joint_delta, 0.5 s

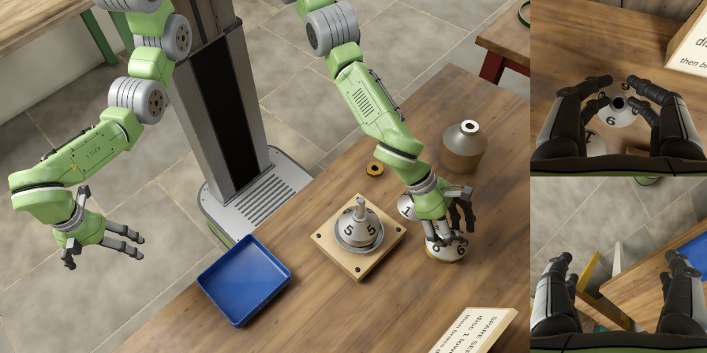R joints 59 -15 79 49 118 150 5, 299 -556 157, 0 0 -100, 59 81 0, 126, tips 18 -74 147, 18 74 147, -18 74 147, -18 -74 147. L joints -21 40 25 15 136 57 -58, 772 33 76, 63 15 -77, 24 -97 0, 19, tips 19 19 145, 18 -16 145, -18 -21 146, -18 22 146. Torso joints 759. Base. Camera 889 -471 943, -50 29 -81, 66 74 -14

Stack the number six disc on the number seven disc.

R500501500500499500500500i500500500m500500500r500500500 L500485524503502513489517t500508501i500489502m500494501r500505501 B500500500
